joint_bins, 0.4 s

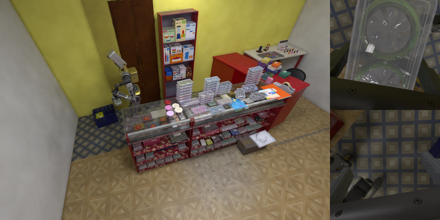R joints -27 9 -11 119 -161 72 -41, 267 -135 747, 25 32 -91, 79 -62 0, 110. L joints -9 10 -24 131 -158 104 -46, 266 74 854, 6 -34 -94, -99 -17 0, 100. Torso joints 474. Base. Camera 156 2124 2359, -22 -70 -68, -94 34 -5

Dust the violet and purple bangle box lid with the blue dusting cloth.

128 128 128 128 128 128 128 255 128 128 128 128 128 128 128 216 128 190 128 129
